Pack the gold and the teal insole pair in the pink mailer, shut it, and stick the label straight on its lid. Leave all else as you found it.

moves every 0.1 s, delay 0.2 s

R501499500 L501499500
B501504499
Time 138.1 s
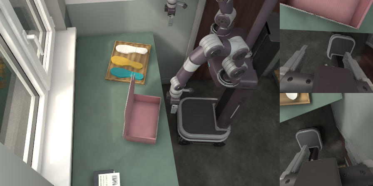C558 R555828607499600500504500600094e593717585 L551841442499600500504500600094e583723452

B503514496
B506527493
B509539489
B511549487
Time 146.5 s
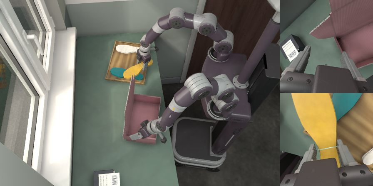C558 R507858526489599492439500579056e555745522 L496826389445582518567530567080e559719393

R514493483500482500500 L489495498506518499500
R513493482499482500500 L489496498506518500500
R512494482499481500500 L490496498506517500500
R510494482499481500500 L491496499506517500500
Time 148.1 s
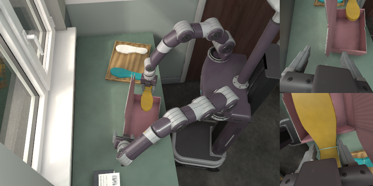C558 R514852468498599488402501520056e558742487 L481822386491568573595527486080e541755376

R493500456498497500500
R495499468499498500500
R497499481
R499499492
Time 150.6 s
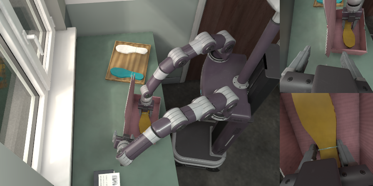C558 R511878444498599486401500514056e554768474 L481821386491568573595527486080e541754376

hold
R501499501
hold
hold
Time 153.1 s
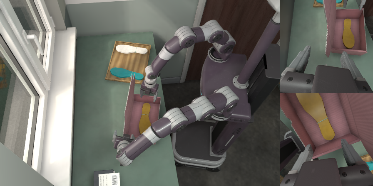C558 R516851464494599487410500544076e560739488 L481821386491568573595527486080e541754376

R505501539501518500500
R500502535500518500500
R493502531500518500500
R489502528501518500500
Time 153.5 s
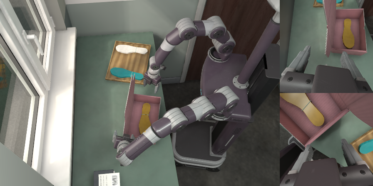C558 R519852481491599489426500567076e561736496 L481821386491568573595527486080e541755376

R485503527501518500500
R482503525501518500500
R482503525500519500500
R481503525500519500500
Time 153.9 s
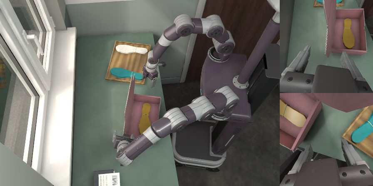C558 R514853492489599492444500583076e558738501 L481821386491568573595527486080e541755376

R481503525501518501500
R481503525501518501500
R481503525500518501500
R482503525500519500500
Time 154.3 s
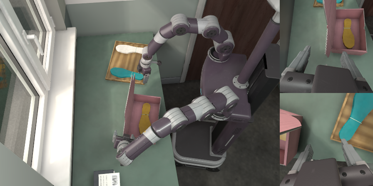C558 R505855502487599495469501595076e554742507 L481821386491568573595527486080e541754376

R481502525501519500500
R481503525501518500500
R482503525500518501500
R483503524500518501500
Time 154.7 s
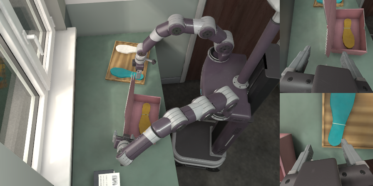C558 R497856513487599499497500600076e551747512 L481821386491568573595527486080e541754376

R486502520501514501500
R490501514501509501500
R496500507500505500500
hold
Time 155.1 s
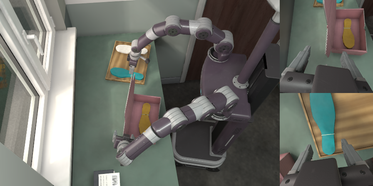C558 R488858524487599503524500597076e547755517 L481821386491568573595527486080e541754376

hold
hold
hold
R501505501
R500512501
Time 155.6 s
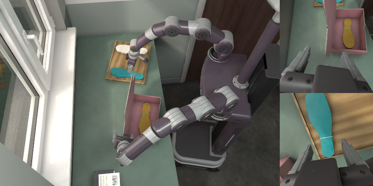C558 R488858525487599504527500596076e547755517 L481821386491568573595527486080e541754376

R500522501
R500529500
R501531500
R501527500
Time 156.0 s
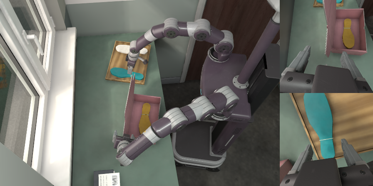C558 R487865525487599504527500596076e545763517 L481821386491568573595527486080e541754376

R501520501
R501512501
R501507501
R501503500
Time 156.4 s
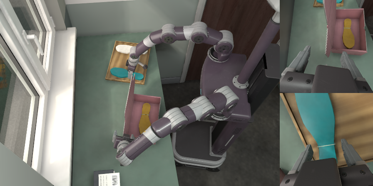C558 R487876525487599504527500596076e544771517 L481821386491568573595527486080e541754376

R501501500
hold
R501499501
R501499501500501501469
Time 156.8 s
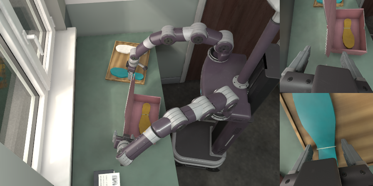C558 R487878524487599504527500596076e544772517 L481821386491568573595527486080e541754376

hold
R502499501500500500500
hold
hold
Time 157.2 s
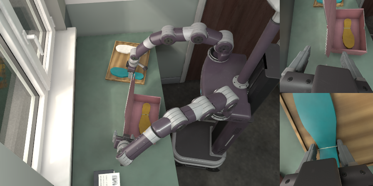C558 R487878524486599504528500596055e544772517 L481821386491568573595527486080e541754376

hold
R501493500500498500500
R501486500500495500500
R503477499500492500500
R506473497500488500500
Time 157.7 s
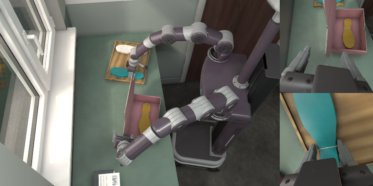C558 R487876524487599503525500597055e544771517 L481821386491568573595527486080e541754376

R509477495500485500500
R511484493500483500500
R513489491499482500500
R514491491499482500500
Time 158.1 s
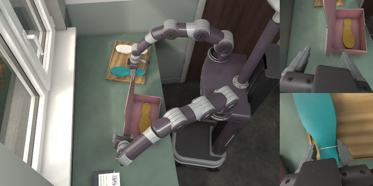C558 R490867523486599501506500600055e546761517 L481821386491568573595527486080e541754376

R516492491500482500500
R516491490500482500500
R516491490500482499500
R516491490500482499500
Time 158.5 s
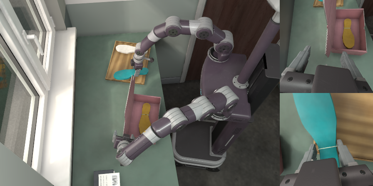C558 R496863517486599497475500597055e549753515 L481821386491568573595527486080e541754376

R516492490499481500500
R515491490499481500500
R515491490500482500500
R515491490500482500500
